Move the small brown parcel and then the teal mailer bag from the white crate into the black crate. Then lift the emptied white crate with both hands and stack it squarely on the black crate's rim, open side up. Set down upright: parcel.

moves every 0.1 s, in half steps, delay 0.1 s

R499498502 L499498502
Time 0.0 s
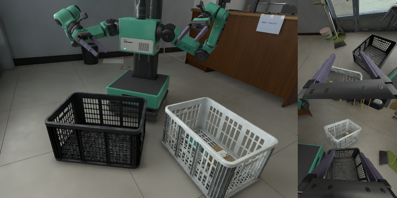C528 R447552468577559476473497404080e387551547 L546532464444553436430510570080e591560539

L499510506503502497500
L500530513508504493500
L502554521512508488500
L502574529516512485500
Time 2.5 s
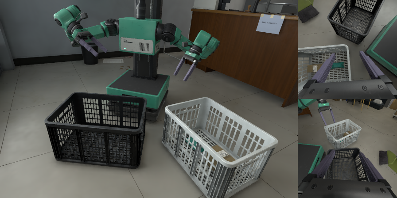C528 R447552468577559477473497404080e387551547 L547585483457588478454500589080e588568557

R487506481493506506500
R481508469487510509500
R475510460483512514500
R467512452479514517500
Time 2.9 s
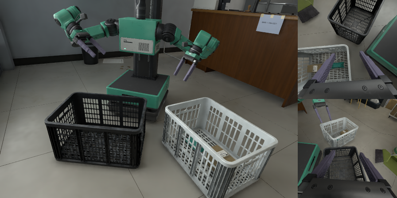C528 R444554463573561470469491405080e387551547 L547585483457588478454500589080e588568557

R460510444475518521500
R451506440470520526500
R444500435464518530500
R437492431460518534500
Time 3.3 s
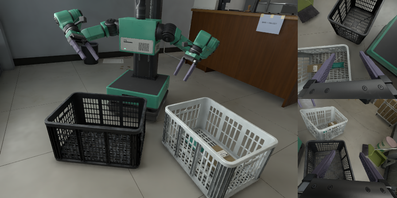C528 R436556452559564451461469413080e387551546 L547585483457588478454500589080e588568557

R434482432455516541500e496496505
R435468435450514547500e495494506
R438456438447512553500e497500505
R446442446445508556500e498500504
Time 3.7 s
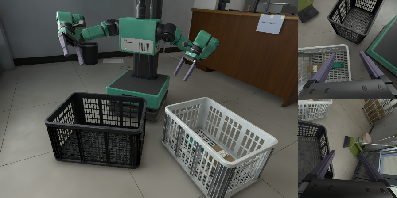C528 R423553437535558426467434433080e386550547 L547585483457588478454500589080e588568557

R461428456443502562500e498500504
R480418467440498567500e497502505
R503414479440492573500e497502505
R528412493440486578500e497502505
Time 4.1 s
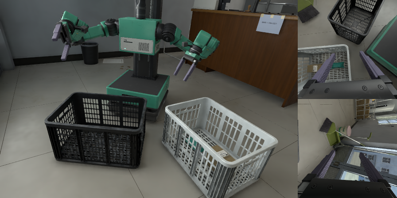C528 R414539427513533406502406467080e386550547 L547585483457588478454500589080e588568557

R552412506439482584500e497500505
R571414522440478591500e495496506
R588416539438472601500e493494510
R597422558435470611500e491492514
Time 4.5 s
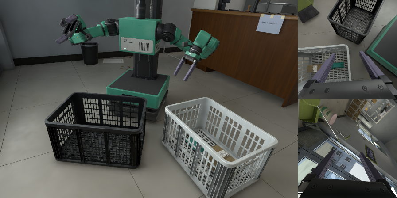C528 R424521428516498401560421511080e385549549 L547585483457588478454500589080e588568557

R596434573432470623500e486482520
R585454583429474635500
R562482584430478646500e481470531
R531512576437482650500e482466534
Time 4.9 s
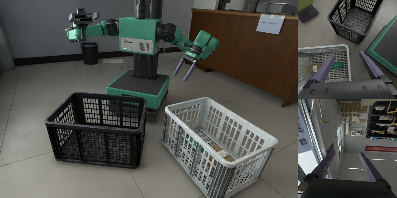C528 R443508442547480414588508546080e382545553 L547585483457588478454500589080e588568557

R489542561449488648500e483468541
R451558548460494644500e485468542
R413568535471498639500e489470539
R380568530484502629500e490472541
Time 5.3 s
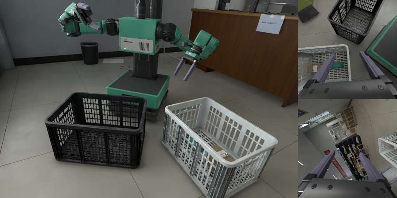C528 R443515455562510422523593530080e378538561 L547585483457588478454500589080e588567557

R355560532496506619500e491474542 L500496500
R341552539505510608500e494478541
R333540546514514594500e496486538
R334526558520518584500e498486532
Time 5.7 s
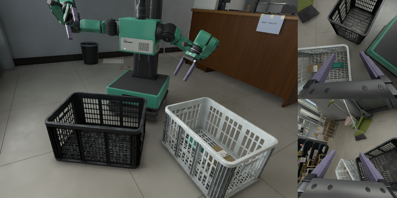C528 R414528462531549418442578525080e377533571 L547585483457588478454500589080e588567557

R342516566524520571500e499490526
R356506572526520558500
R373502574526518548500
R394496572526518539500
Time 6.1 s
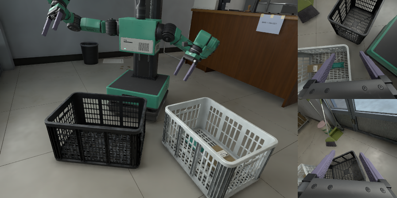C528 R381533475489567427416533543080e376531578 L547585483457588478454500589080e588568557

R414496566521516530500
R436494556519514522500
R454494543515512516500
R472496527509508509500
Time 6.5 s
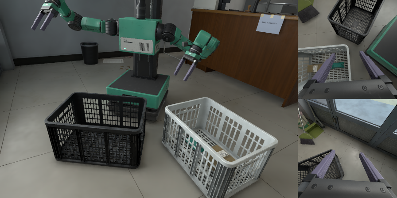C528 R361532489465573441417506556080e376531582 L547585483457588478454500589080e588568557

R487498514
R497498505
hold
hold
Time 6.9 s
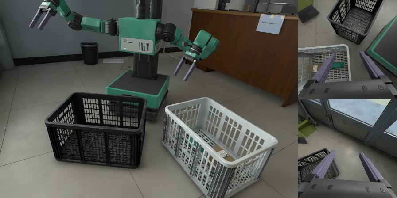C528 R357532492461574445419500559080e377530583 L547585483457588478454500589080e588568557

hold
hold
R502498501
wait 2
R501498503 L501500503
R501504503e500506500 L501506503e499508502
R501518503e500520500 L500518500e499520502
R500534500e500532500 L500532500e499532502
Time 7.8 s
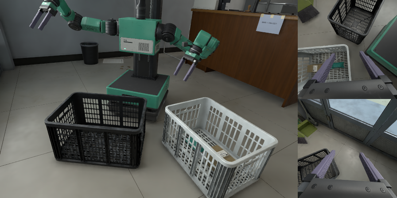C528 R357532492461574445419500559080e377531583 L548586483457588478454500589080e588568557

R500544500e500538504 L500544500e497540505
R501544503e500538504 L500546500e499540506
R501540503e501538503 L500542500e500538504
R500534500e500536500 L501536503e502538501
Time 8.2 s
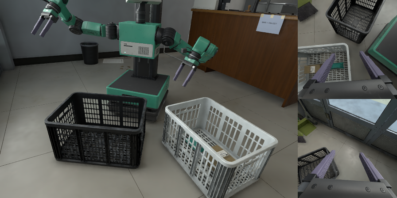C528 R358541492461574445419500559080e377538584 L547594483457588478454500589080e587576558

R500538500e501540498 L501538503e500542500
R501540503e501542498 L500540500e500542500
R501538503e501540498 L500536500e500540500
R500534500e501538498 L500536500e500538500
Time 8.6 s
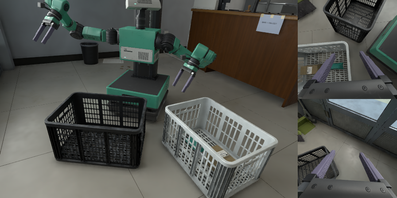C528 R357550492461574445419500559080e377547584 L547603483457588478454500589080e587584558

R500536500e501536498 L500536500e500538500
R500534500e501536498 L500534500e500538500
R501532503e501536498 L502532501e502536501
R501536503e500538500 L500536500e502538501
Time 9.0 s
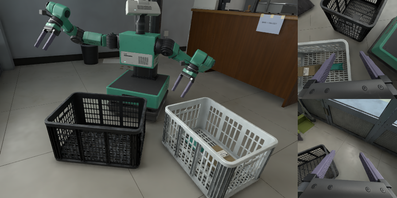C528 R357557492461574445419500559080e377555584 L547611483457588478454500589080e587592558

R501534503e499538497 L499534502e501540498
R500522500e500534491 L499522502e503534495
L500508500
hold
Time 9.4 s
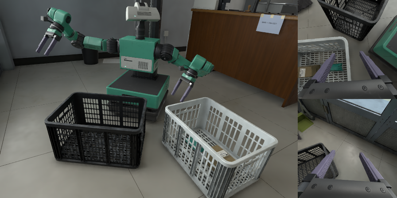C528 R358564492461574445419500559080e377563583 L547618483457588478454500589080e588600557

hold
hold
hold
L502518501
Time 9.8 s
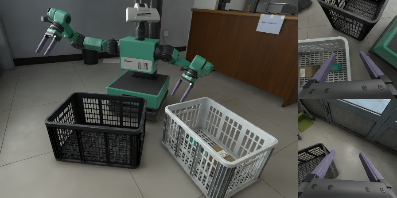C528 R357564492461574445419500559080e376563583 L547618483457588478454500589080e588600557

L504540502
L504556500
L503564499
L502562501
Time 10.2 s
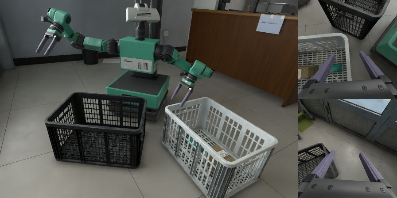C528 R357564492461574445419500559080e377563583 L548627483457588478454500589080e586602560

L501554503
L500540500
L500528500
L502514501
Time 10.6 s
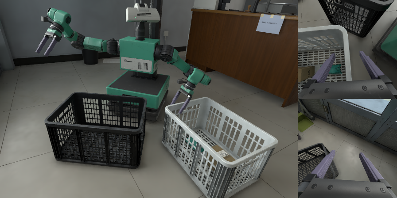C528 R357564492461574445419500559080e377563583 L548638483457588478454500589080e584605564

hold
L500500500
hold
L500498500500500500460
L500498500500500500460
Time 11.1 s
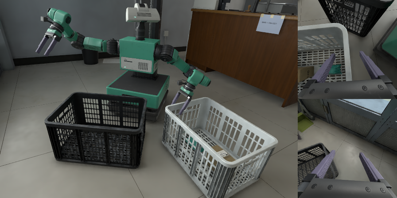C528 R357564492461574445419500559080e377563583 L548639483457588478454500589080e583605565

L500498500498500499460
L499500502498500499460
L499500502500500500460
hold
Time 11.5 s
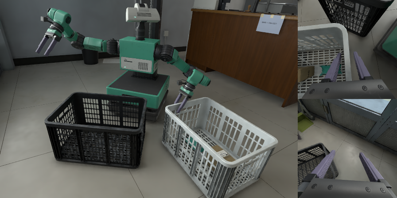C528 R357564492461574445419500559080e377563583 L548639483458588477454501589040e583605565

L500498500
hold
L498498499500498500500
L485498491500492500500
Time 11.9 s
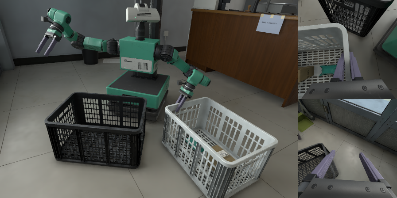C528 R357564492461574445419500559080e376563583 L548639483457588478454500589014e583605565

L468498483499486502500
L453498474499480502500
L443498465499474502500
L439498456500468500500
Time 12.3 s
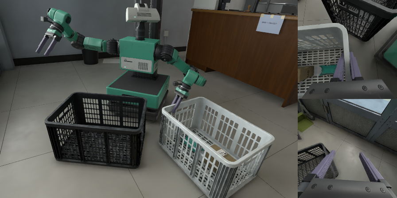C528 R357564492461574445419500559080e376563583 L540639478460588473445500583014e583605562

L437498451499466502500
L441498446499464502500
L444498445499464502500
L452496442497464501500
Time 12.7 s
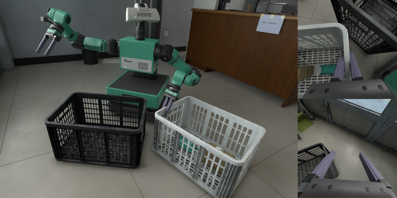C528 R357564492461574445419500559080e377563583 L527639468468588465427500568014e585605549

L459496441497464501500
L466496440499464502500e468516430
L470496440499464502500e457524436
L478496439499464502500
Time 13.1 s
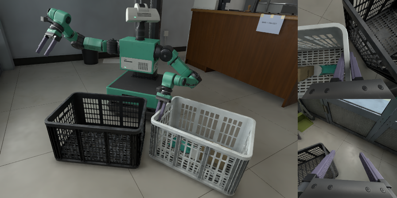C528 R357564492461574445419500559080e376563583 L519639455477588458412500548014e581606532

L482496439497464501500
L488496440497464501500
L495496440497466501500
L502496444499468502500
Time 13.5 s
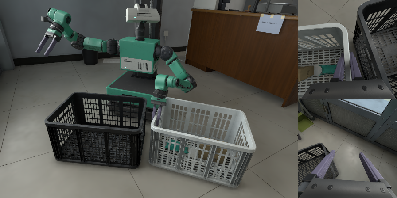C528 R357564492461574445419500559080e377563583 L516639442489588454403500525014e571610520

L506496448497468501500
L508496455497472501500
L511496463497476501500e486486474
L509496471497482501500e497482479
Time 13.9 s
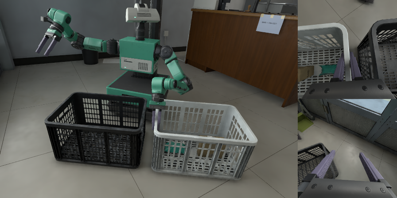C528 R357564492461574445419500559080e377563583 L517639432498588452400500505014e563610513

L510496478497486501500e499486484
hold
hold
hold
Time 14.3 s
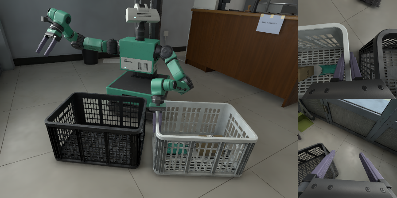C528 R357564492461574445419500559080e376563583 L518639428501588452400500498014e563607510

L502496501499496502540
L502496501499496502540
L500496500498498499540
L500496500498498499540
L499500502500498500519
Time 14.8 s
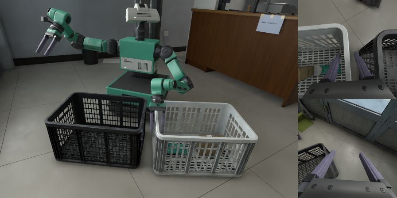C528 R357564492461574445419501559080e376563583 L518639428502587452400501498054e563607509

hold
hold
hold
L500486500
L502466501e510478487
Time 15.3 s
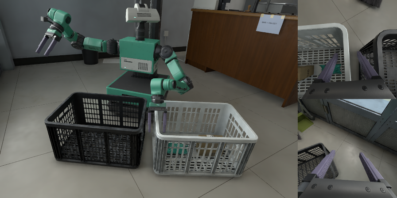C528 R357564492461574445419500559080e376563582 L518639428502588452400500497062e562607509

L502440501e512464479
L502418501500498500500e511452472
L500402500e507444466
L500392500500496500500e504432462
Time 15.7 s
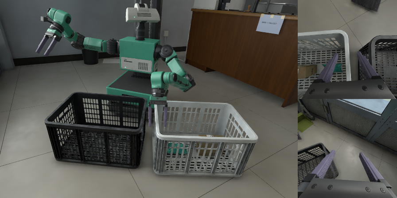C528 R357564492461574445419500559080e377563583 L518628429502587452400500496062e564601505

L502388501502492501500e502424463
L504386502502490501500e496420465
L505386503502486501500e488418468
L512386503502480501500e489418477
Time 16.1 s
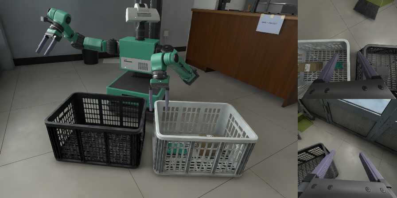C528 R357564492461574445419500559080e376563583 L518604429504588452400500491062e565585498

L528400506502472501500e493422486
L551422513500466500500e511428501
L574446517500462500500e529444518
L588464523501460503500e542456528
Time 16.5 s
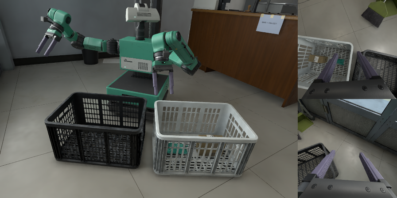C528 R357564492461574445419500559080e377563583 L524584430513588455404500472062e564569495

L596482525504460502500e546468534
R502496501 L600492527502462501500e545476536
L603500526502462501500e544494538
L603500526502462501500e540496538
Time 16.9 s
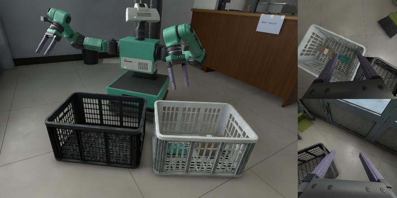C528 R357564492461574445419501559080e377563583 L544579435525589461416500446062e574561502

L602500527502462501500e534488536
L602500527502462501500e533486539
L604498528502460501500e526488534
L602498527502460501500e522490532
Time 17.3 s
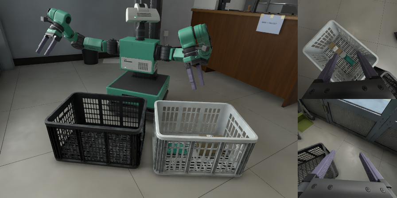C528 R358564492461574445419500559080e377563583 L566580441533590471434500425062e582559511

L600502527502462501500e520494529
L597508527501462503500e517496525
L591522527501462503500
L580538522500462500500
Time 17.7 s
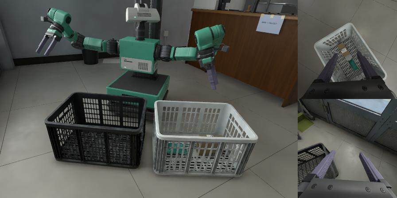C528 R358564492461574445419500559080e376563583 L587580446538591482459500409062e587558517

L562564518500464500500
L542588513502466501500
L523602508502472501500
L509608504500478500500
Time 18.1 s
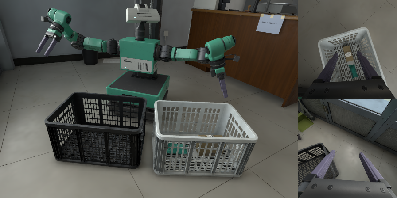C528 R358564492461574445419500559080e376564582 L601594450540591494484500401062e589562521

L503610503497484501500
L499610502499490502500
L497608501499492502500
L499608502499494502500
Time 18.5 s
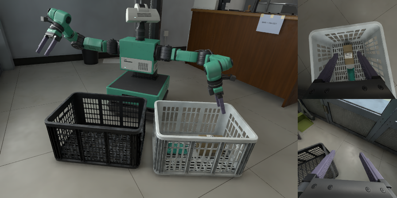C528 R358564492461574445419500559080e376564582 L602617451541591499497500400062e590566522

L499604502499496502500
L498596499
L498582499
L500568500
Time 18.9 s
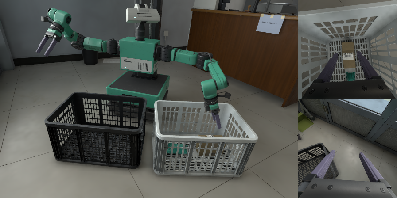C528 R358564492461574445419500559080e376564582 L602640451540591501501501400062e589569520

L500554500497498501500
L500540500
L500524500
L500510500
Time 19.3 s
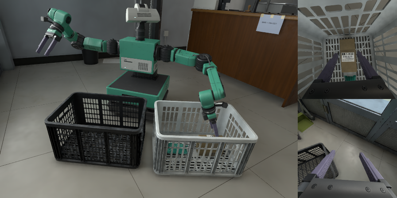C528 R358564492461574445419500559080e376564582 L602653451540591501502500400062e587571517

hold
hold
hold
L500504500500502500518
L500512500
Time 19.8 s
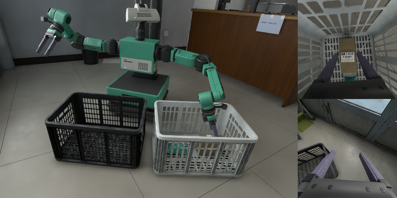C528 R358564492461574445419500559080e376564582 L602654451540592500502500400062e587572516

L500524500
L500536500
L502556501
L500570500e477518469
